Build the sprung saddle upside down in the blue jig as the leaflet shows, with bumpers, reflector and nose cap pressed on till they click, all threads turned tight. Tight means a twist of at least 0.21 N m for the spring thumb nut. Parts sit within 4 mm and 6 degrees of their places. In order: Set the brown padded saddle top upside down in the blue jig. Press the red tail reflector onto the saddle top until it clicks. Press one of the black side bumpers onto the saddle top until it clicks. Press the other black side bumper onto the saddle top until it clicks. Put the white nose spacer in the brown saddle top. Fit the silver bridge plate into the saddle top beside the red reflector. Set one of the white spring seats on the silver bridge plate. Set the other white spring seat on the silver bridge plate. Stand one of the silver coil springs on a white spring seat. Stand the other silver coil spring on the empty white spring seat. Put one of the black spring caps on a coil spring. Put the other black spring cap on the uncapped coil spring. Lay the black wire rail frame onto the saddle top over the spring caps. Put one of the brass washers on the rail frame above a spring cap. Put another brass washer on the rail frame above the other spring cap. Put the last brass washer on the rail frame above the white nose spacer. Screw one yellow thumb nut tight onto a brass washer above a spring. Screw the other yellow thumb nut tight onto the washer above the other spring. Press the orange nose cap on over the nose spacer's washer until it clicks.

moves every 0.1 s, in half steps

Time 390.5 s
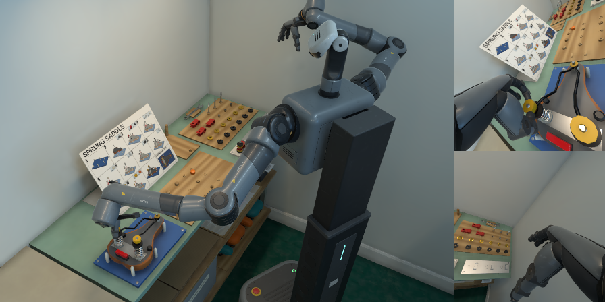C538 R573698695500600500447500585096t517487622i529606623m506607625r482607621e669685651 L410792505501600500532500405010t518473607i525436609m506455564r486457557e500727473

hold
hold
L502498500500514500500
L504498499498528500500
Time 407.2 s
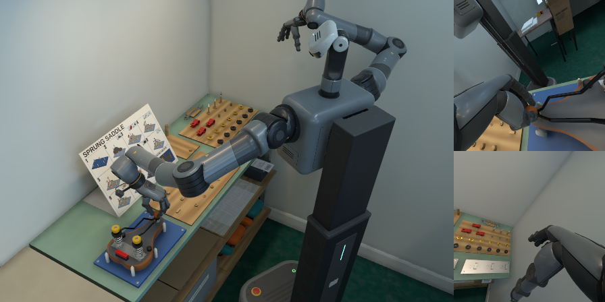C538 R574698695500600500447500585096t517487622i529606623m506607625r482607621e669685651 L442799534502600496400502506011t516468623i525441624m506438624r486457556e478717490

L500510500502500500500
L500512500
L500512500
L500518500
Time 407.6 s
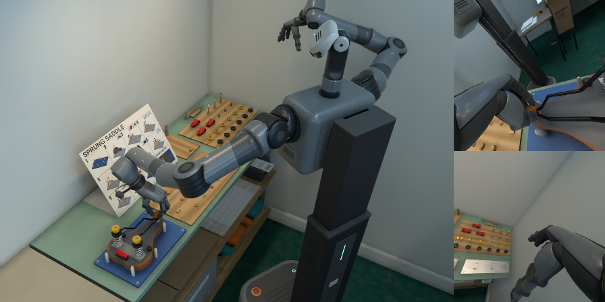C538 R574698695499600500447500585096t517487622i529606623m506607625r482607621e669685651 L442801534502600497400502506011t516468623i525442624m506438624r486457556e478718491

L500522500
hold
hold
L500510500
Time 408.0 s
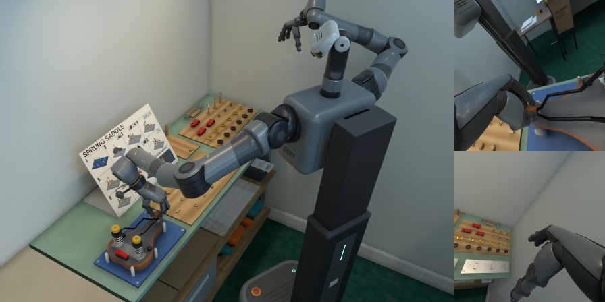C538 R574698695499600500447500585096t517487622i529606623m506607625r482607621e669685651 L442801534502600497400502506011t517468623i525442624m506438624r486457556e478718491

L500502500
L500498498
L500494500
L500494500
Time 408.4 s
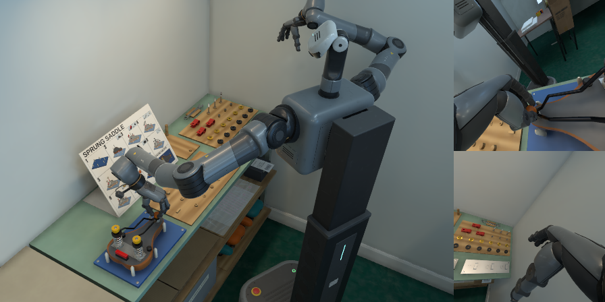C538 R573698695500600500447500585096t517487622i529606623m506607625r482607621e669685651 L442800534502600497400502506011t517468623i525442624m506438624r486457556e478717490

L500494500
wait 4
Lt503475490i499513495m500512495
Lt501491498i500504499m500504499
Lt500501500i500499500m500499500
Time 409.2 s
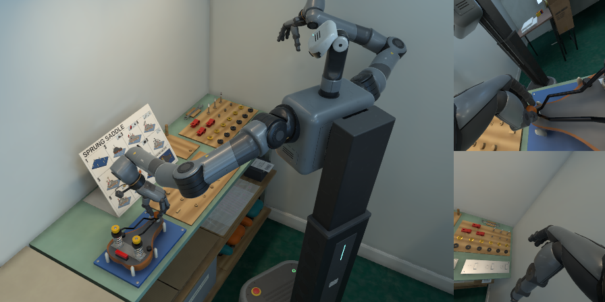C538 R573698695500600500447500585096t517487622i529606623m506607625r482607621e669685651 L442800534502600497400503506013t516469623i525441624m506438625r486457556e478717491

Lt500501500i500499500
Lt500501499i500499499m500498499
Lt500502499i500498499m500498499
Lt500503500i500497500m500497500
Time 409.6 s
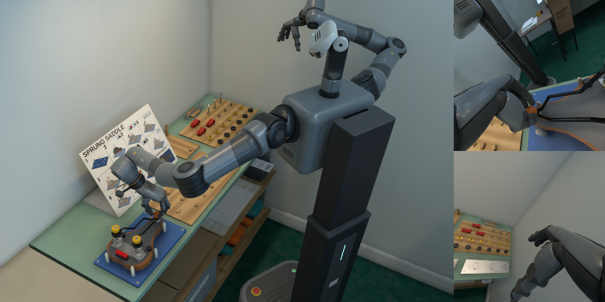C538 R574698695500600500447500585096t517487622i529606623m506607625r482607621e669685651 L442800534502600497400502506018t516471623i525439624m506435624r486457556e478717491

Li500497500
Li500496500m500499500r500501503
Li500497500r500502506
Lr500502508
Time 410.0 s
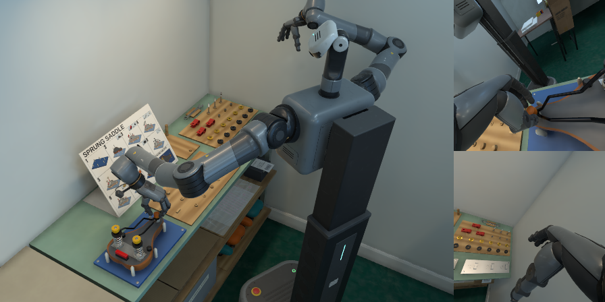C538 R574698695500600500447500585096t517487622i529606623m506607625r482607621e669685651 L442800534502600497400502506023t516474623i525435624m506434624r487459560e478717490

Li500499501
Lm500500501r500500504
L500498500t501503500i500496500m500496500r500500503
L500484500t501509500i501490500m500491500
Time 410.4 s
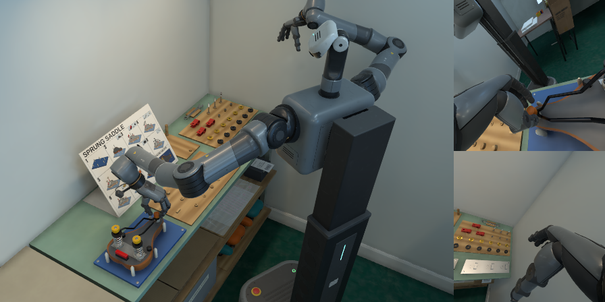C538 R574698695500600500447500585096t517487622i529606623m506607625r482607621e669685651 L442799534502600497400503506026t517475623i525432625m506432624r487460566e478717490

L502468500t500514500i501485500m500486500
L505458495t500515500i501485500m500485500
L511452488i501490500
L519444479
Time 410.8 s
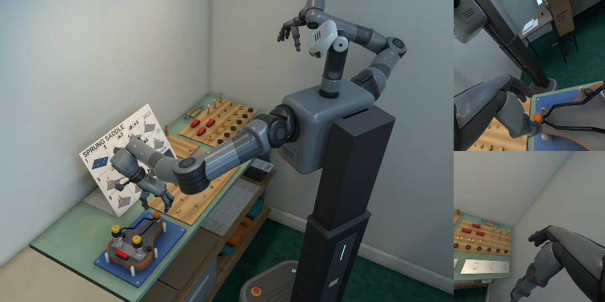C538 R574698695500600500447500585096t517487622i529606623m506607625r482607621e669685651 L443789532502600497400502506057t517490623i527416625m506416624r487460567e479711487

L528438470m500498500
L534434467
L536434467
L532440467
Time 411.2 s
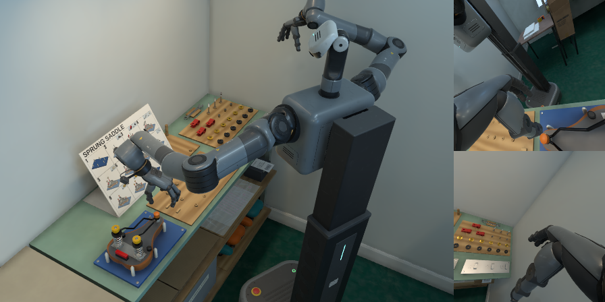C538 R574698695500600500447500585096t517487622i529606623m506607625r482607621e669685651 L451775525502600497400502506060t517492623i527415625m506415624r487460567e485700478

L526452472e534490465
L519466479
L512476486
L507484493
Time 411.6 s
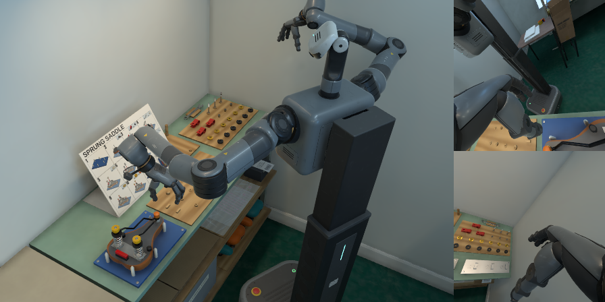C538 R574698695500600500447500585096t517487622i529606623m506607625r482607621e668686652 L454768521502600497400502506060t517492623i527415625m506415624r487460567e491700472

L503492495
hold
hold
hold
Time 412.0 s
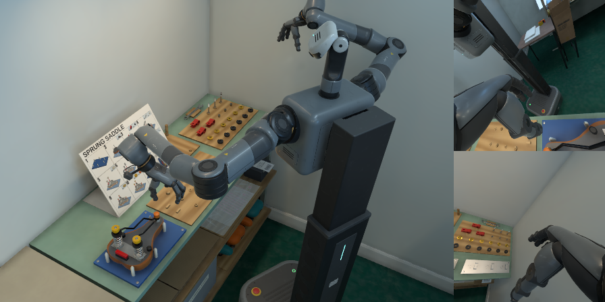C538 R574698695500600500447500585096t517487622i529606623m506607625r482607621e669686652 L455767521502600497400502506060t517492623i527415625m506415624r487460567e492700471

hold
hold
hold
hold
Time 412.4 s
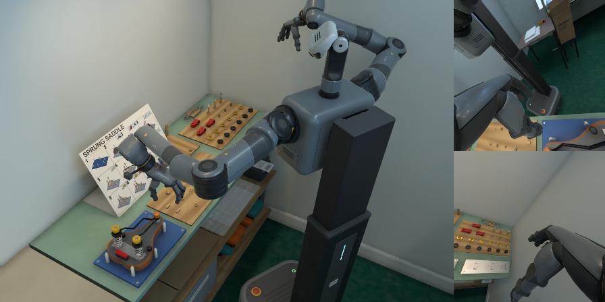C538 R574698695500600500447500585096t517487622i529606623m506607625r482607621e669686651 L455767521502600497400502506060t517492623i527415625m506415624r487460567e492700471

done
